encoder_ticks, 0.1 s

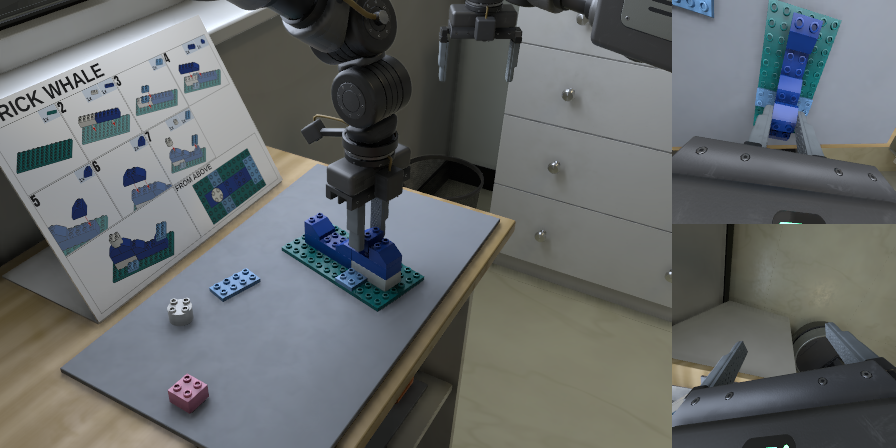R joints 35 -4 -3 67 -6 -102 46, 619 -204 125, 0 0 -100, -59 -81 0, 110. L joints 75 29 -122 110 -56 -25 -3, 381 222 77, 0 0 -100, 17 -99 0, 31. Torso joints 866. Base. Camera -246 713 637, 68 -47 -56, -57 -82 0
2447,2007,2017,2807,1977,886,2575,110,2902,2382,654,3303,1415,1759,2009,31,866,0,0,2048

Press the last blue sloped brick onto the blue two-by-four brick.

2447,2007,2017,2808,1976,885,2575,110,2908,2380,647,3305,1421,1762,2013,1,865,0,0,2048
